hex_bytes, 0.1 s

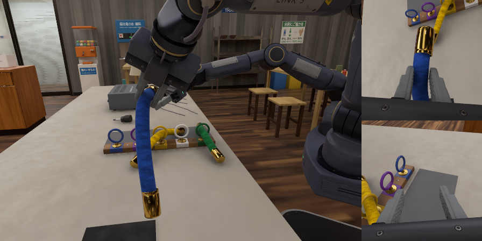R -108 219 817, -78 44 -46, -51 0 86, 54. L -67 98 423, -40 76 51, 88 47 -1, 23. Camera 341, -1 33 94, 100 2 0

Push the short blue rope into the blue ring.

80E81480B7F582280082D7F86FD8B988E80E832FFF
